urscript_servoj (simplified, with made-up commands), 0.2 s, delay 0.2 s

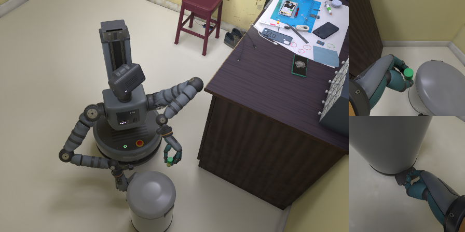R joints 47 46 -88 116 -153 59 -72, 354 -52 73, -19 47 -86, 92 -23 -33, 0, tips 33 78 95, 29 110 121, 5 40 64, -10 37 59, -22 37 54. L joints -21 136 43 136 -104 68 -24, 434 156 434, 50 -39 -77, -56 -83 6, 18, tips 16 -28 125, 21 -60 125, 4 -61 125, -12 -55 122, -28 -57 110. Torso joints 36. Camera 1088 -80 1774, -56 20 -80, 27 96 5
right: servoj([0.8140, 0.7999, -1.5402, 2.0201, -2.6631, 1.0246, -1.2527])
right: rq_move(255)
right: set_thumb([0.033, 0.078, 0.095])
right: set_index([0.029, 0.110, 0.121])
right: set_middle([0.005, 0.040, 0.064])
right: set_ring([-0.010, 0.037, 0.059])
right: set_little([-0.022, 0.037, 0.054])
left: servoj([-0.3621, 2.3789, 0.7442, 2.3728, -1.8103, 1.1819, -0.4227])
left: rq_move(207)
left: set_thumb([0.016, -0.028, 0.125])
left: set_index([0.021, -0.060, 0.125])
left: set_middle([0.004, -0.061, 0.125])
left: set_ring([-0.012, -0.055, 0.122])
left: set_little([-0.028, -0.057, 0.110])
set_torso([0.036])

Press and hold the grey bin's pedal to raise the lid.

right: servoj([0.7783, 0.7773, -1.5512, 1.9567, -2.7032, 0.9784, -1.2491])
right: set_index([0.028, 0.108, 0.122])
right: set_ring([-0.010, 0.038, 0.059])
left: servoj([-0.3643, 2.3794, 0.7433, 2.3707, -1.8109, 1.1807, -0.4235])
left: rq_move(247)
left: set_thumb([0.017, -0.044, 0.120])
left: set_index([0.021, -0.050, 0.122])
left: set_middle([0.004, -0.055, 0.123])
